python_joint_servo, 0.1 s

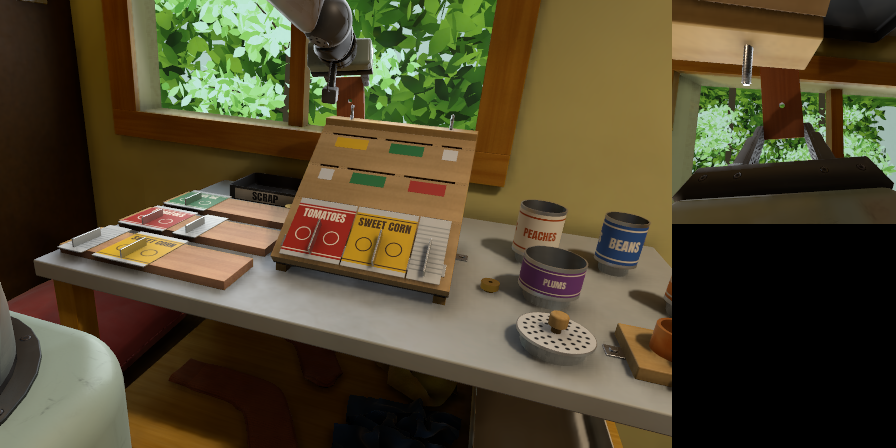R joints -26 57 -47 78 130 29 72, 862 9 283, 91 8 -41, -14 98 -11, 55. Torso joints 576. Base. Camera -46 -257 326, 90 27 -34, 31 -95 6
arm.servo_j([-0.458, 0.996, -0.827, 1.368, 2.277, 0.511, 1.255])
arm.gripper.move(0.055)
torso.move(0.576)
base.move(0.000, 0.000, 0.000)

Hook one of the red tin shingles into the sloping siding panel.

arm.servo_j([-0.442, 0.959, -0.807, 1.365, 2.189, 0.503, 1.304])
arm.gripper.move(0.045)
